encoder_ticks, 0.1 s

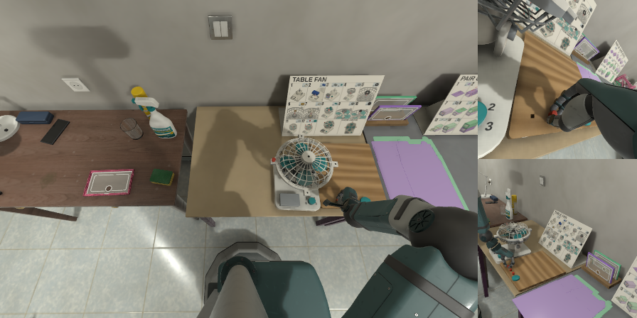R joints -52 59 109 -25 -2, 381 429 33, 2 -1 -100, 60 80 0, 7, tips 15 36 124, 21 59 125, 4 56 125. Torso joints 715. Base. Head 90 65. Camera -60 234 884, 0 42 -91, 100 0 0
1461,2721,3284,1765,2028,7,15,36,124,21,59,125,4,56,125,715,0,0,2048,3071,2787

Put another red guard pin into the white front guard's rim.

1461,2711,3290,1770,2027,0,15,43,122,21,53,124,5,54,124,715,0,0,2048,3071,2787
